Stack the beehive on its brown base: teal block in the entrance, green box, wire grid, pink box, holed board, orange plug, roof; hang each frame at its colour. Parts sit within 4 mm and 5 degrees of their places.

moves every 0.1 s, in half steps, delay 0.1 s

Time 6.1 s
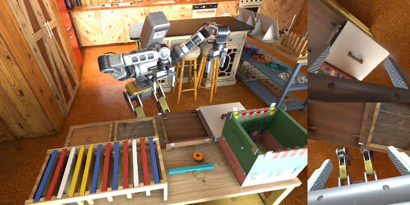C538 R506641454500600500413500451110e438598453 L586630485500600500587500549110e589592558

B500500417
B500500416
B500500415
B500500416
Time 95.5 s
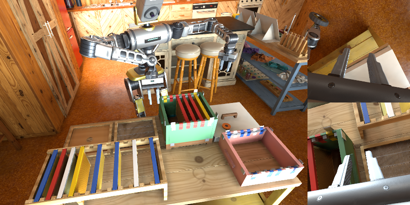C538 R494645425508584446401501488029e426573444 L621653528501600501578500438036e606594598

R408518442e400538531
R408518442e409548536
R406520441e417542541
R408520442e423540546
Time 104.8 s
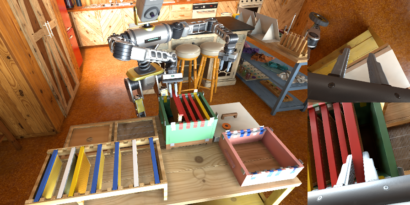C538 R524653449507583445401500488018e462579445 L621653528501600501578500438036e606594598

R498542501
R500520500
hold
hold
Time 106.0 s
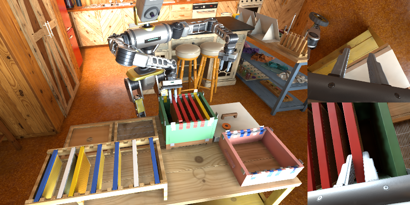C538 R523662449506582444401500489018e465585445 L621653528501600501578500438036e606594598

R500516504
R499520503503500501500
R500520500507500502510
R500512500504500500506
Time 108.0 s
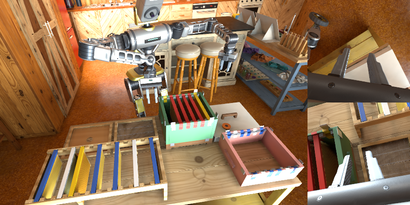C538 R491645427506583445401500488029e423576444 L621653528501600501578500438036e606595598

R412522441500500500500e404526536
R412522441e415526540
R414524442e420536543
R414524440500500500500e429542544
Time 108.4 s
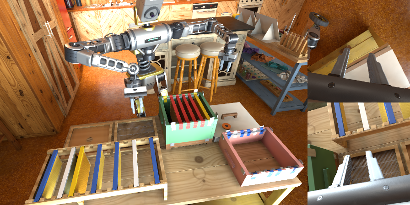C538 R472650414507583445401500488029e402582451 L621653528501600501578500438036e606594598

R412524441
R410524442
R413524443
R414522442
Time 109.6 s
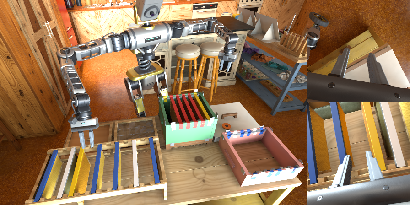C538 R414667374507584446401501488029e384593465 L621653528501600501578500438036e606593597

R457512471
R478504487
R494500496
hold
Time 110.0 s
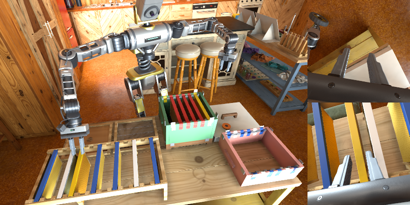C538 R408668370507584446401500488029e386594463 L621653528501600501578500438036e606593597

hold
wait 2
R501502502
hold
hold
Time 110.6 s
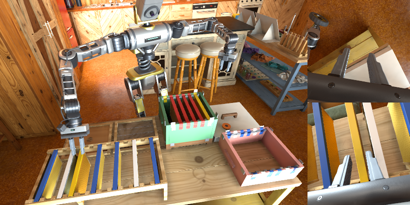C538 R408668370507584445401500488029e386594463 L621653528501600501578500438036e606593597

hold
R500514500
R501528497
R501534497
R501530497500498500500
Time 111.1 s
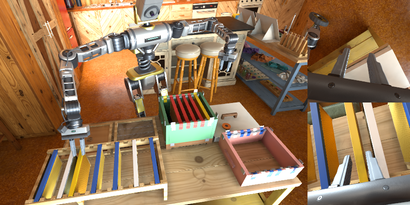C538 R408671370507584446401500488029e387595462 L621653528501600501578500438036e606593597

R500518500
hold
R500500500
R500500500500500500471
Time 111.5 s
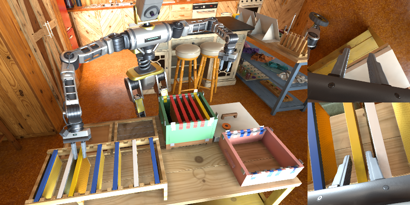C538 R408676369507584446401500487029e388596461 L621653528501600501578500438036e606593597

hold
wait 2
R500496500
R500478500
R500454500
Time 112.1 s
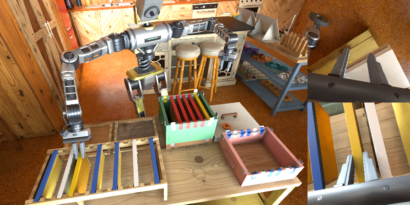C538 R408675370507584446401500487018e388596461 L621653528501600501578500438036e606593597

R500426500
R502404499
R502394499
R500392500
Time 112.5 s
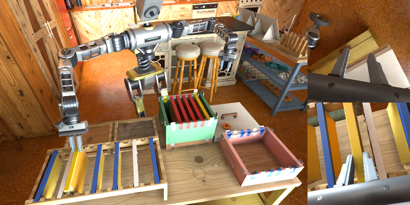C538 R408661370507584446401500487018e384593465 L621653528501600501578500438036e606593597

R503394503
R514400508
R537416525
R559434544
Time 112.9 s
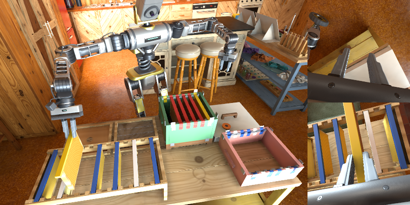C538 R411636371507584446401500487018e381590469 L621653528501600501578500438036e606593597

R576452555
R584466559
R587478562
R588482563
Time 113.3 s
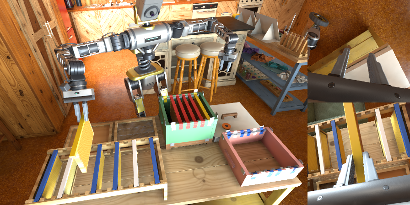C538 R424627382507584446401500488018e380590470 L621653528501600501578500438036e606593597

R588488563e510486488 Le501500502
R588492563
R587490562
R588492563
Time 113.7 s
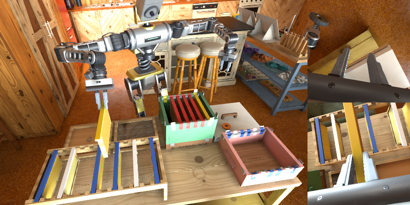C538 R445623398507584445401500488018e383587467 L621653528501600501578500438036e606593597

R588492563
R588492563
R588492563e552466457
R588490563500500500500e562460455
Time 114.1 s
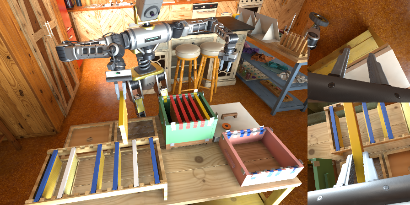C538 R462622410507584446401500488018e389583460 L621653528501600501578500438036e606593597

R586490564e571460456
R588492563e580464457
R588494563e588464461
R588496563e596466466
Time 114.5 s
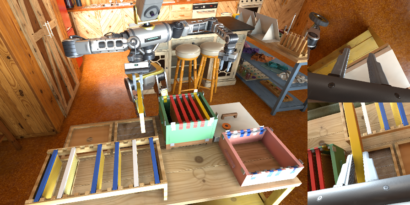C538 R483620426506584446401500488018e410573449 L621653528501600501578500438036e606594597

R588496563e603468472
R586500564e608472481
R584504560e609478489
R579506558e606484497
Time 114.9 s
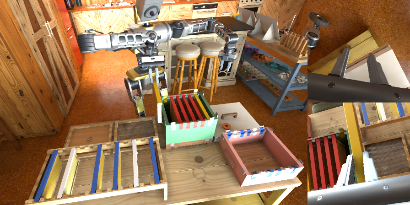C538 R500619439506584446401500488018e428568445 L621653527501600501578500438036e606593597

R564506545
R542506531
R521504516
hold
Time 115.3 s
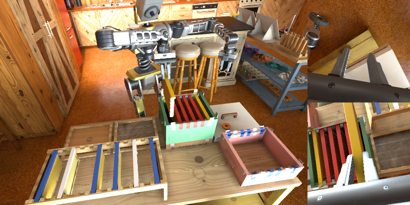C538 R513621449506584446401500488018e446566445 L621653528501600501578500438036e606593597

hold
hold
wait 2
R499498498
hold
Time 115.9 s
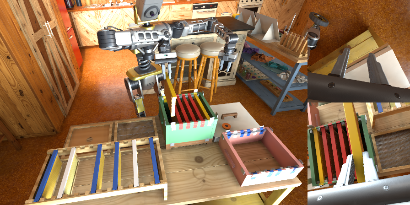C538 R514621450507584446401500488018e447566445 L621653528501600501578500438036e606593597

hold
hold
R500516500
R499536503
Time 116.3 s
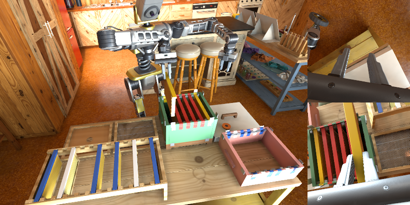C538 R514621449507584446401500488018e447566445 L621653528501600501578500438036e606593597

R499560503498500501500
R500580500
R500590500e520544490
R500594500e518544491
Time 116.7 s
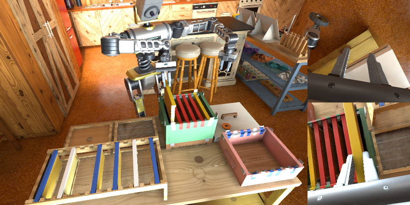C538 R514636449506583445401500488018e450572443 L621653528501600501578500438036e606593597

R500590500e519546493
R498584501e520546497
R499564503
R500542500
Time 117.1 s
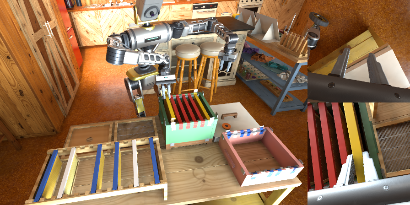C538 R514655449506583445401499488018e454582442 L621653527501600501578500438036e606594597

R500518500
hold
hold
hold
R502504499495500498500
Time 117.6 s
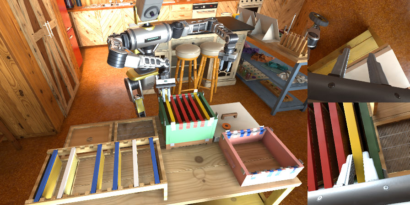C538 R514659450506584445401500488018e455586442 L621653528501600501578500438036e606594597

R502510499493500498500
R501516502496500500500
R501516504
R499518503502500499500
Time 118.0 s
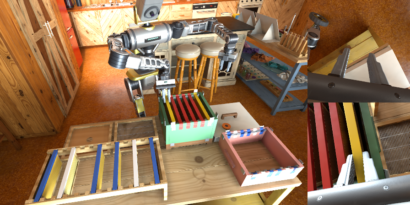C538 R514661450507582443401500488018e457587442 L621653528501600501578500438036e606594597

R499520498506500500510
R499514498504500500504
hold
hold
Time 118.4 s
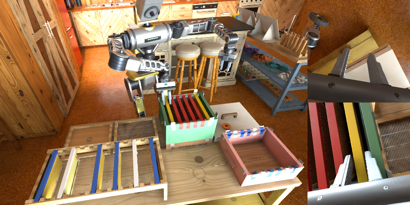C538 R514665449507583445401501488022e456590442 L621653528501600501578500438036e606594597

R501496502
R501484502
R500468500
R499450498e489464500
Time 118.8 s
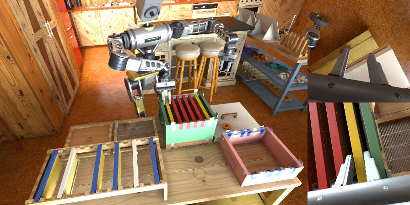C538 R514663450507583445401500488022e456589442 L621653528501600501578500438036e606594597

R500440500e490458502
R500448500e490468502
R500464500e492480501
R500480500e496488501
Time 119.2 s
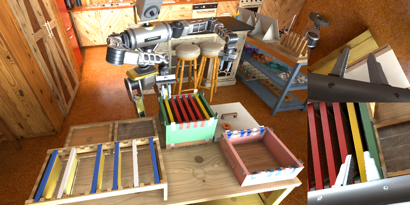C538 R514652450507583445401501488022e454582442 L621653528501600501578500438036e606593597

hold
hold
hold
B500500499
